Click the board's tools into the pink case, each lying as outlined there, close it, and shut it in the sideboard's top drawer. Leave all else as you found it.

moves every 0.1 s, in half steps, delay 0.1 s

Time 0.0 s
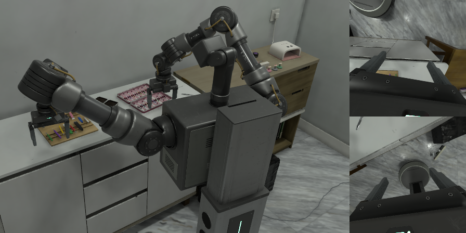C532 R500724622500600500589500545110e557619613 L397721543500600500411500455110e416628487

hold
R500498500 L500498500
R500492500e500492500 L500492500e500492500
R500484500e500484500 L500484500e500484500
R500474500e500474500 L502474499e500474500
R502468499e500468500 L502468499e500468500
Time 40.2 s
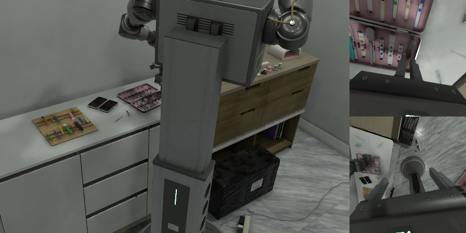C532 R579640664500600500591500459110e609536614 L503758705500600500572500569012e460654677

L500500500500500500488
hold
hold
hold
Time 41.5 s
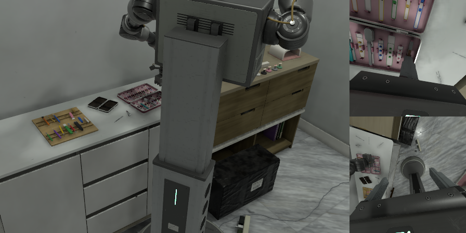C532 R579640663500600500591500459110e609536614 L503759705500600500572500569000e461655677

hold
L499520498
hold
hold
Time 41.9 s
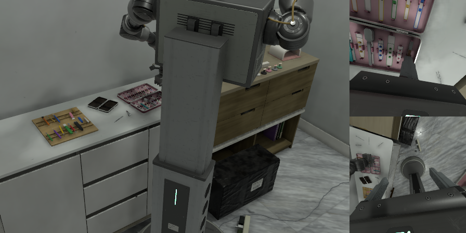C532 R580640663500600500591500459110e609536614 L503759705500600501572500569000e461655677

L499508498
L497494497498498501500
L477474486498482499500
L451454475497462497518
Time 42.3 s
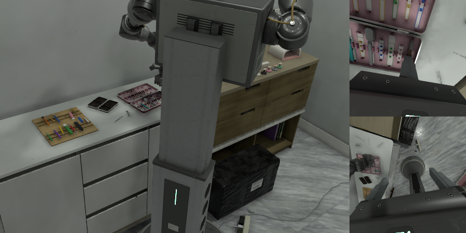C532 R580640664500600500591500459110e609536614 L502759705500600500571500570000e460655677

L423450458496442495500
L412460449496432493500
L403474448496426493500
L403486450498424492500
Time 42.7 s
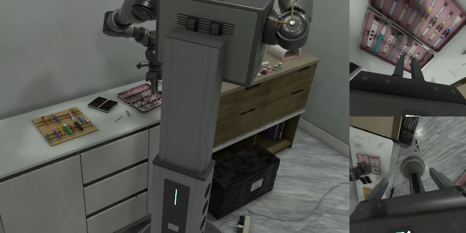C532 R579640663500600500591500459110e609536614 L487750696504600499538500592018e442650672

L404494452498424492500
L403496450500424492500
L403498450500426492500e414450442
L406498451502428491500
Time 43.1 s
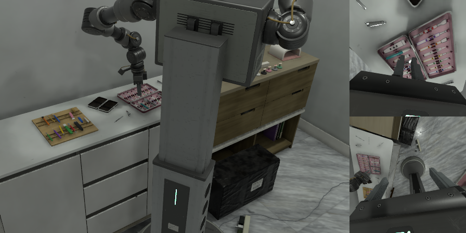C532 R579640664500600500591500459110e609536614 L468749686509600502486500599018e422644659

L404500452503426491500
L404500452504426493500
L405500453504426493500
L403498454505426494500
